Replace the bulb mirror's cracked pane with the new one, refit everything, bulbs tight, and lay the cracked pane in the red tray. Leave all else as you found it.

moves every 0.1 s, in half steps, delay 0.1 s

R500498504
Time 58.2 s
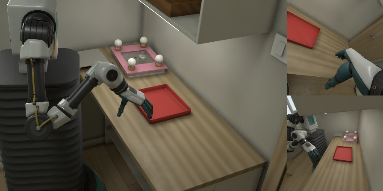C533 R502715549500600500599500514096t515488623i521606624m504606625r487607622l472604602e418709515

R500492504
R500478504e498480496
R502460504e500466502
R502444504e500452502
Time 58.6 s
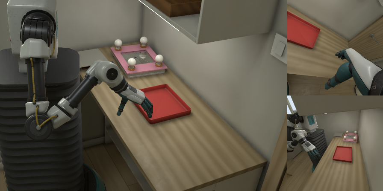C533 R502711549500600500599500514096t515488623i521606624m504606625r487607622l472604602e418706515

R500442504e502448498
R500446504e500450498
R500452504e498452502
R502454504e496454504
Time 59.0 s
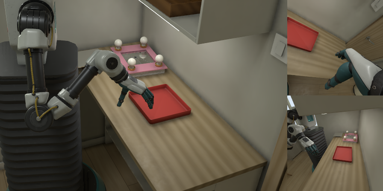C533 R502700549500600500599500515096t515488623i521606624m504606625r487607622l472604602e419697516

R502454504e496454504
R500462504e491458507
R500478502e487468507
hold
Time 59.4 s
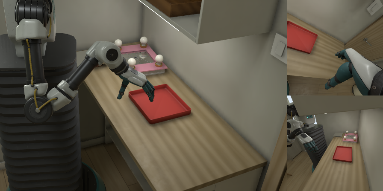C533 R502693549500600500599500514096t515488623i521606624m504606625r487607622l472604602e418690519

hold
hold
hold
R502494504
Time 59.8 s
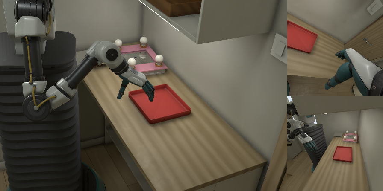C533 R502694549500600500599500514096t515488623i521606624m504606625r487607622l472604602e417690519

hold
Rr500498500
Ri501500500m501500500r500475500l501490505
Ri502500500m502500500r501445484l504460505
Rr502440459l507438484
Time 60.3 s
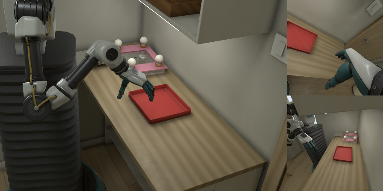C533 R502693549500600500599500514096t515488623i522605624m504606625r487592622l472599605e417690519

Ri502500500r503460446l506447457
Rr502486464l503474455
Rl500497472
Rr500500498l500500493
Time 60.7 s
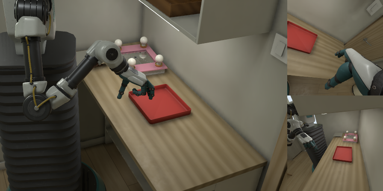C533 R502693549500600500599500514096t515488623i524605624m506606625r490540570l479538566e417690519

Ri500497501r500501496l500501496
Rt500509502i500492502m500495500l501500497
Rt500504501i500497501r500500497l500501498
Rt500514504i499493502m500492501r500500498l500500498
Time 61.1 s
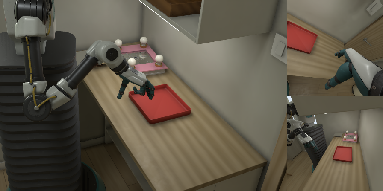C533 R502693549500600500599500514095t515492624i524600626m506604625r490541567l479539560e417690519

Rt500503500i500497499m500495500r500500499l501500500
Rt500503501i500499500m500499500l501500500
Rt500511501i500497500m500495500r500500498l500500499
Rt500503500i500501500m500497500r499500500l499500500
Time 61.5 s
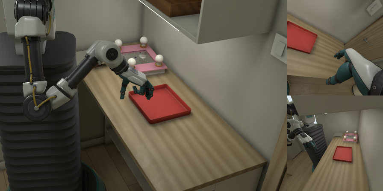C533 R502693549500600500599500514086t515497625i524598626m506599626r490540566l479539559e417690519

Rt500513501i500493501m500492500r500500498l500500499
Rt500492498i500502499m501501499r500500501l500500501
Rt500501500i500498500m500496500r500500499l501500500
Rt500494498i500500499m500499500r500500502l500500501
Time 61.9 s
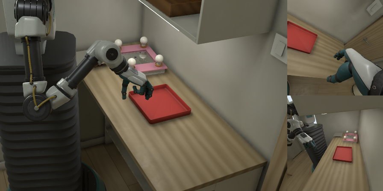C533 R502693549500600500599500514075t515504626i524595626m506594625r490540565l479539559e417690519

Rt500499499m500498500r500500501
Ri500498499l500500501
Rt500507500i500497500m500496499r500500499l501500500
Rt501518500i500492501m500491499r500500497l501500497
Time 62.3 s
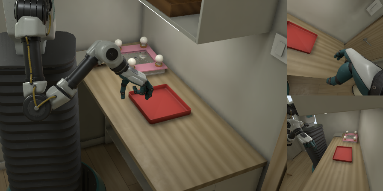C533 R502693549500600500599500514076t515501625i523593625m506592625r490540566l478539560e417690519

Rt500503500i500495500m500496500r500500501l501500500
Rt500501500m500498501r500500501
Rt500506499i500493499m500494500r500501499l500500499
Rt500501499i500496499m500497500r500500501l500500501
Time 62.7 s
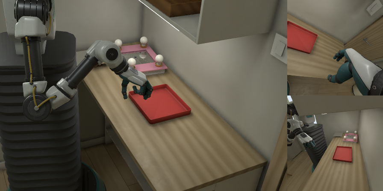C533 R502693549500600500599500514062t515509625i523587626m506586625r490540566l479539559e417690519

Rt500510499i500494500m500494499r500500499l500500499
Rt499496500i500501500m500501500r500500502l500500502
Rl500500501
hold
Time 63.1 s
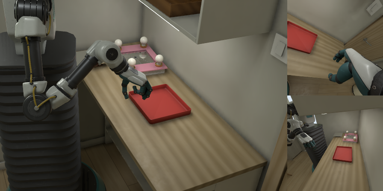C533 R502693549500600500599500514052t515515624i523582625m506581625r490540566l479539559e417690519

hold
hold
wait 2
R501496506
R501496508
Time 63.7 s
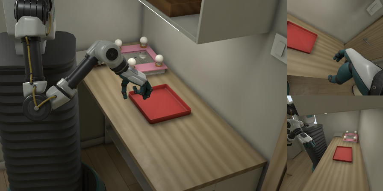C533 R502693549500600500599500514057t515511624i523583625m506583625r490540566l479539560e418690519

hold
hold
hold
hold
B499500505
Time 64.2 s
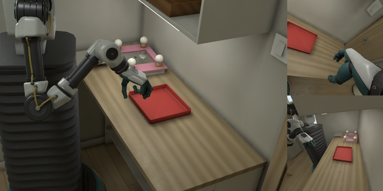C533 R502693549500600500599500514057t515511624i523583625m506583625r490540566l479539560e418691521

B497500513
R500496504 B495501524
B493501534
B492501544
